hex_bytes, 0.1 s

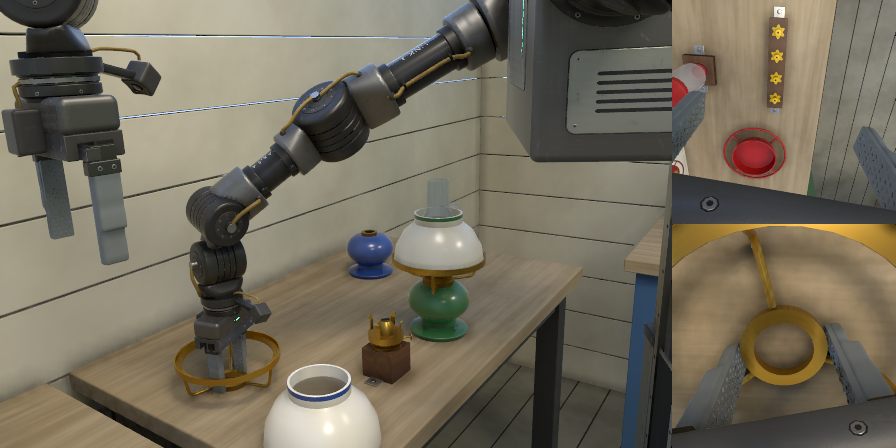R -205 505 918, 0 100 0, -36 0 -93, 60. L -228 136 507, 0 100 0, 69 0 -73, 110. Base. Camera 1279, -1 26 97, 100 5 0

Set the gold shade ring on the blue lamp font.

8008008008008008008C6800800800800800800000800800800
